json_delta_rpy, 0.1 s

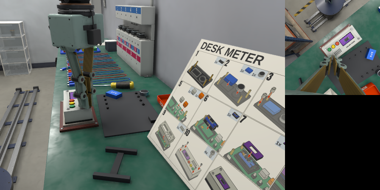R 772 225 80, 0 0 -100, -8 100 0, 8. Base. Camera 1214 -178 346, -48 79 -40, 85 52 1

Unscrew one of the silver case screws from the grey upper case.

{"arm": {"grip": 0.10}}
